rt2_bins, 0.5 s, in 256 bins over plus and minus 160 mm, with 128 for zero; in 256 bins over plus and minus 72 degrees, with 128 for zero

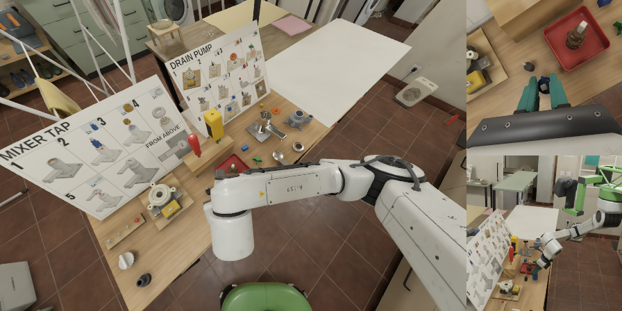R 615 237 67, 46 18 -87, 36 -93 0, 22. Base. Head 0 63. Camera 505 195 573, 45 0 -89, 0 -100 0

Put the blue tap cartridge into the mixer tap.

0 168 76 169 128 128 132 255 128 128 128 128 128
